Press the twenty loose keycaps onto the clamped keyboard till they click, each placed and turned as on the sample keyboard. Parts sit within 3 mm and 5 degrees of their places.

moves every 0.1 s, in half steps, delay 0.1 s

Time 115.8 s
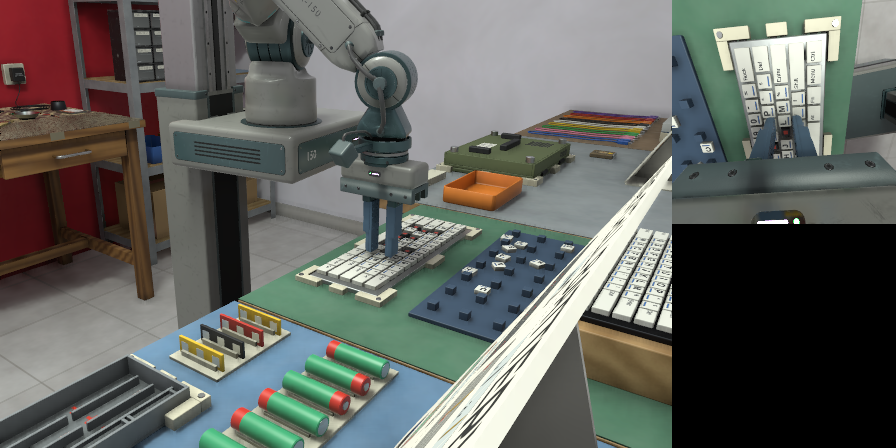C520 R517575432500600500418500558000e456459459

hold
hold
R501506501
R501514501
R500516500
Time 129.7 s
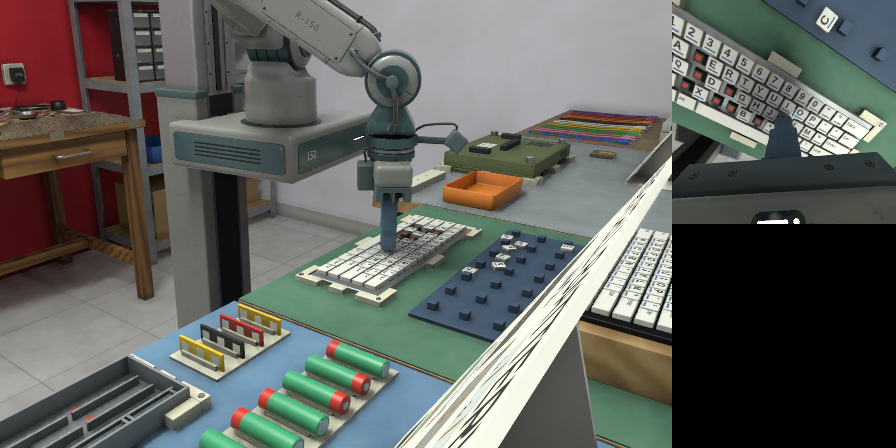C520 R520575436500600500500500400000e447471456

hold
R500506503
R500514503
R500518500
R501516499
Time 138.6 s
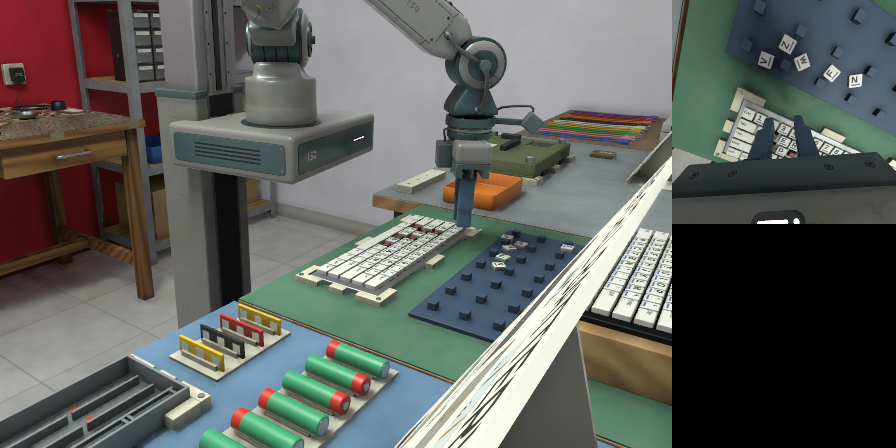C520 R555571451500600501509501400024e481466454

R613504475499412499500
R613506475499412499500
R610510475499416499500
R590516480499430499500
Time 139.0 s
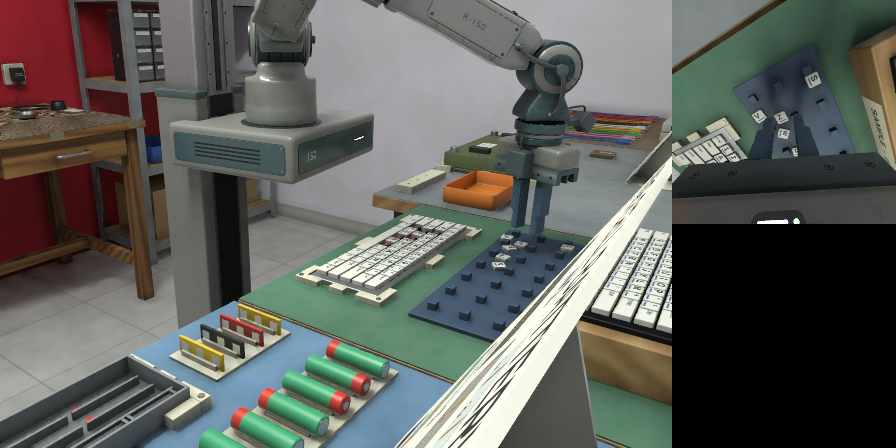C520 R578572445500600501565501424024e498480451

R566520486499450499500
R533514492499472499500
hold
hold
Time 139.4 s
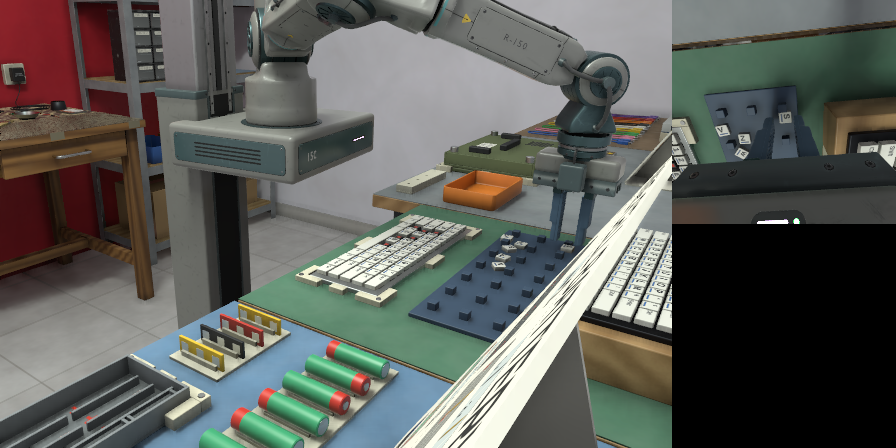C520 R587575443500600501582501442024e505486452

R500498500
R501500499
R501506499
R501512499
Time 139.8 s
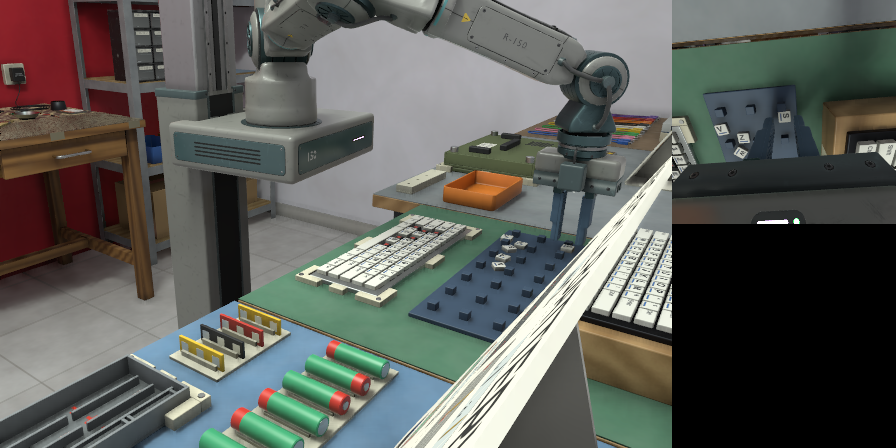C520 R587575443500600501581500442024e505487452

R501514499
R500512500
R500508500
R500504500499500499497
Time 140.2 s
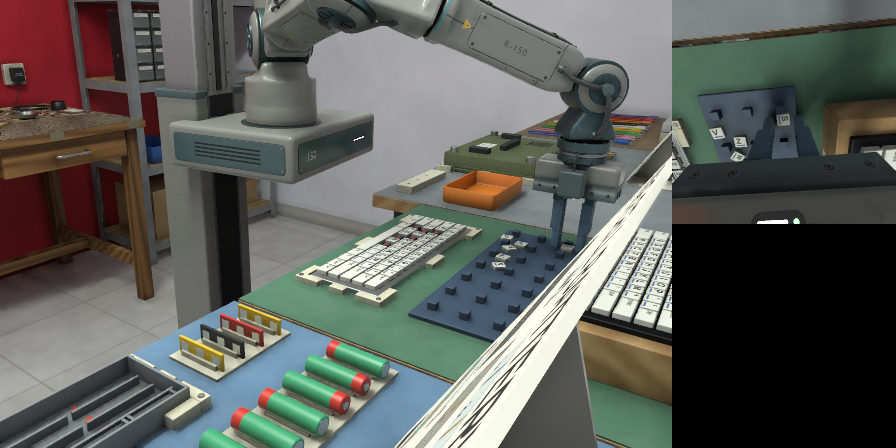C520 R587578443500600501581500442024e506488451

hold
R497500500500500500497
hold
R500500500500500500497
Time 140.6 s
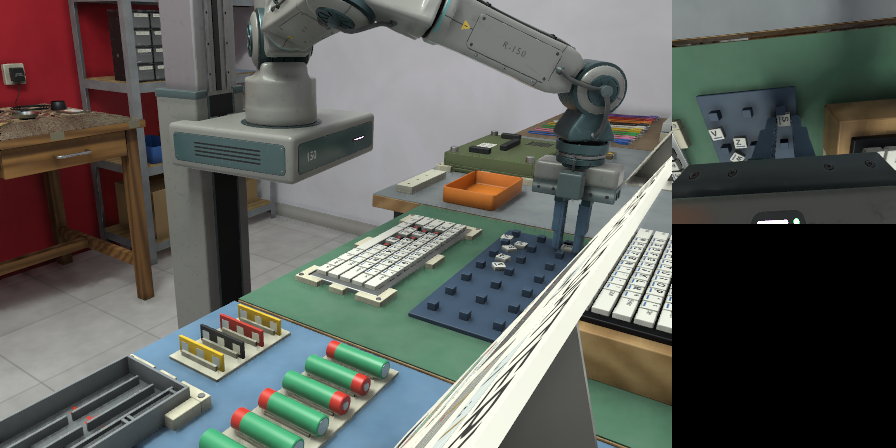C520 R587578443500600500581500442018e505488451

hold
R500500500500500500497
R500500500
R500498500
R500484500500500500508
R496470501
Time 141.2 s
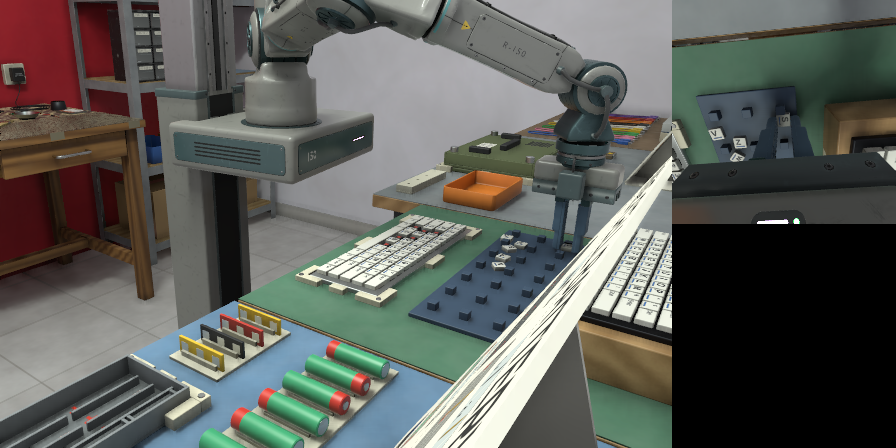C520 R587577443500600500581500442016e505487451

R474466507
R448472515
R415482526
R389490533
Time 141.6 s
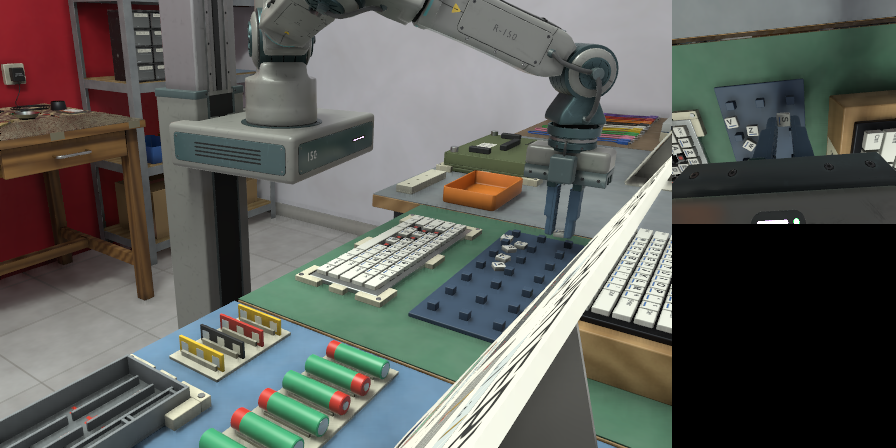C520 R580571445501600500581499442016e495480451

R377498537
R374500537
R375504538e405454514
R379506537e411458519
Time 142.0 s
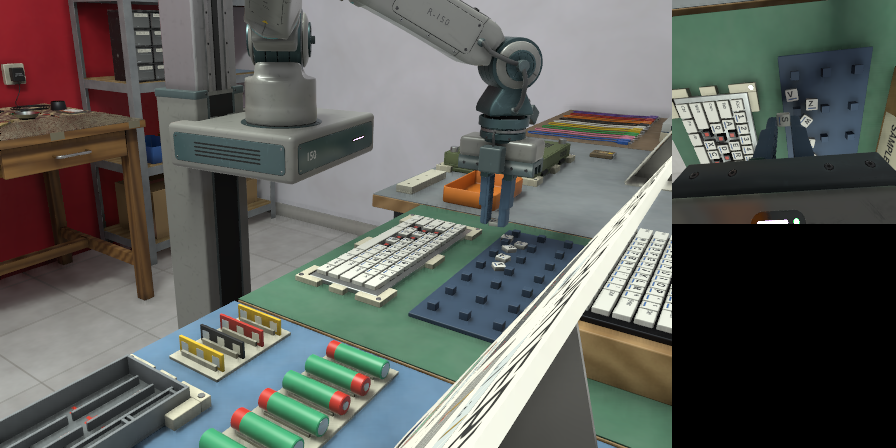C520 R555571453501600500581499442016e474470452

R400514529e427474515
R427520521e449490509
R463516512e476498503
Re493500501
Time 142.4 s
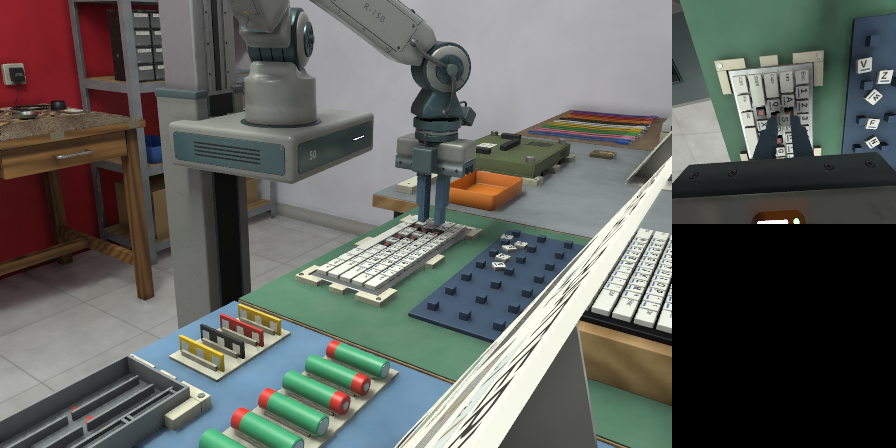C520 R536574458500600500581500442016e463467454

hold
hold
R499504499500500500490
R499508496
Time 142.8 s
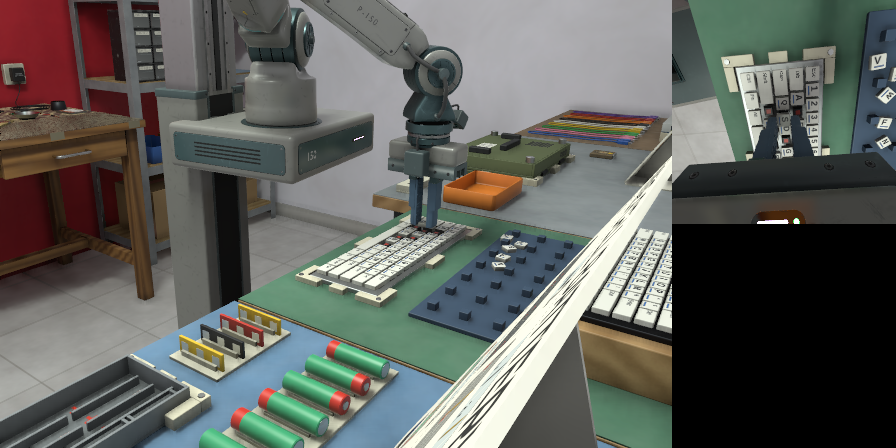C520 R536574459500600500581500442016e463467454

R499512496
R499510499
R500506500
R501502501500500500510
